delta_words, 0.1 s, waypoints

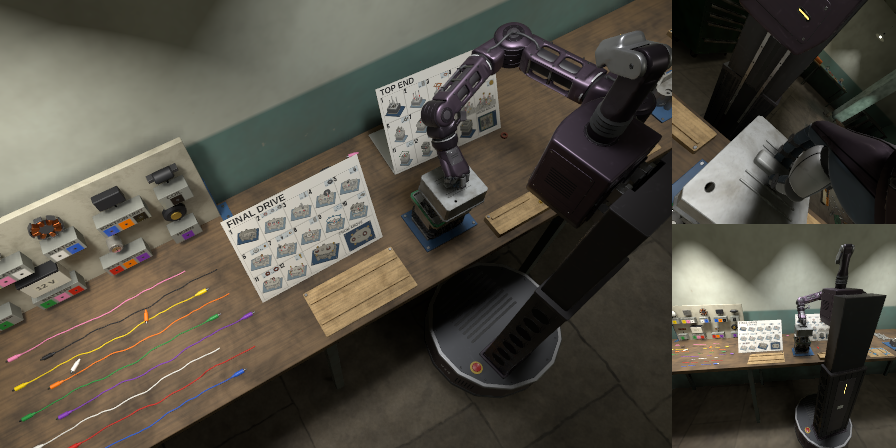R 258 1127 734, 1 100 0, 50 0 -87, 12, tips 13 26 104, 20 52 105, 6 52 105, -9 36 47, -18 35 43. Base. Camera 1407, -5 88 48, 100 5 0

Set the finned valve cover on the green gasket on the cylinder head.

R left 12 down 6 away 24 tipaway 0 close 12t502524490i498487495m499487494r501499501l500500500 B500499500
